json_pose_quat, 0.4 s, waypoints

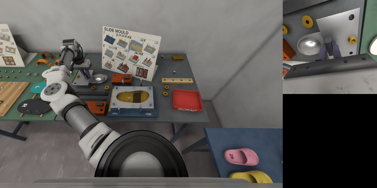R 813 384 38, 0 1 -100, 1 100 1, 18. Base. Head 0 54. Camera 244 1 608, 58 0 -81, 0 -100 0
{"arm": {"position": [0.813, 0.384, 0.038], "rotation": [0.001, -0.007, -1.000, -0.004], "gripper": 0.018}, "base": [0.000, 0.000, 0.000], "head": [0.001, 0.949]}

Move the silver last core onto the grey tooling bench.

{"arm": {"position": [0.813, 0.383, 0.021], "rotation": [-0.002, -0.008, -1.000, -0.002], "gripper": 0.035}, "head": [-0.001, 0.948]}
